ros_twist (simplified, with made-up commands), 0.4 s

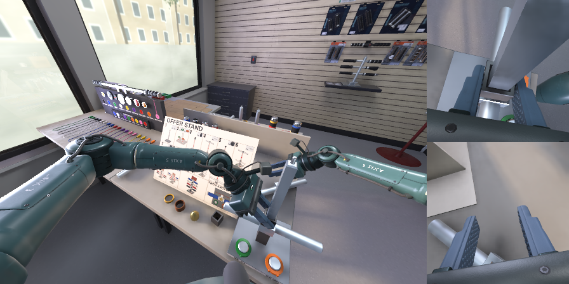R 589 -188 81, 29 68 -67, 92 -40 -1, 46. L 342 -115 138, -24 -70 -67, -95 33 0, 32. Base. Head 7 34. Camera 116 11 526, 82 10 -56, 13 -99 0

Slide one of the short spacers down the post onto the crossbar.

right_twist: {linear: {x: 0.000, y: 0.000, z: 0.000}, angular: {x: 0.00, y: 0.00, z: 0.00}}
right_gripper: {position: 0.046}
left_twist: {linear: {x: -0.002, y: 0.001, z: 0.006}, angular: {x: 0.00, y: 0.01, z: 0.00}}
left_gripper: {position: 0.046}
cmd_vel: {linear: {x: 0.000, y: 0.000}, angular: {z: 0.000}}
head: {pan: 0.00, tilt: 0.00}
